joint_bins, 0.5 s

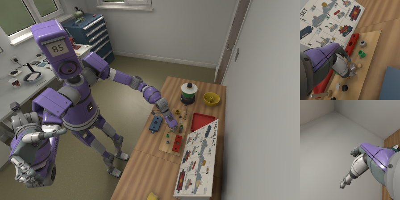R joints 64 59 18 129 28 -87 116, 410 -428 667, 97 20 16, 19 -98 8, 96, tips 15 -12 123, 21 106 124, 4 106 125, -13 107 122. L joints 65 28 -56 73 48 -52 -5, 603 127 34, 9 12 -99, -79 62 0, 22, tips 15 -21 124, 15 -73 126, 7 -44 74, -10 -40 66. Torso joints 506. Base. Camera 728 -493 1009, -28 63 -72, 94 34 -7

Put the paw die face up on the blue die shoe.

128 128 128 128 128 128 128 255 128 128 128 128 128 128 128 128 128 128 128 128 126 125 127 120 128 134 125 55 128 127 128 128 130 128 128 128 128 128 128 128 128 128 128 128
